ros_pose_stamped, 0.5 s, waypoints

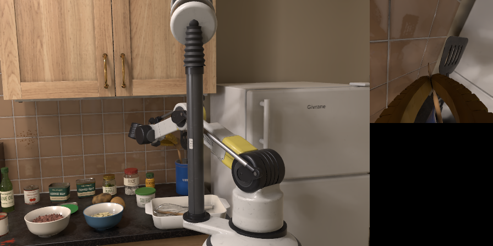R 547 678 246, 92 -18 -34, 0 -89 45, 0. Camera -989 -427 625, 82 55 -15, 56 -83 -2
pose: {position: {x: 0.5474, y: 0.6784, z: 0.2456}, orientation: {x: 0.810, y: 0.127, z: 0.538, w: 0.195}}
gripper: {position: 0.0004}

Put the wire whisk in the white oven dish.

pose: {position: {x: 0.5390, y: 0.6783, z: 0.2495}, orientation: {x: 0.803, y: 0.129, z: 0.552, w: 0.186}}
gripper: {position: 0.0000}
